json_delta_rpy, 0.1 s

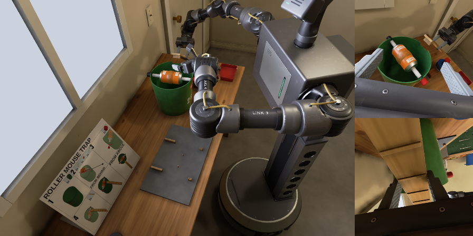R 398 -609 185, 38 84 -39, -91 41 0, 47. L 429 -276 399, 32 -83 -45, -93 -36 1, 110. Base. Camera 571 702 1158, -5 -65 -76, -98 16 -7

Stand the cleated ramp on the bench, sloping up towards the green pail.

{"right": {"position": {"x": 2.0, "y": 5.0, "z": -3.8}, "rotation": {"roll": 0.0, "pitch": 0.0, "yaw": -0.2}, "grip": 0.34}}
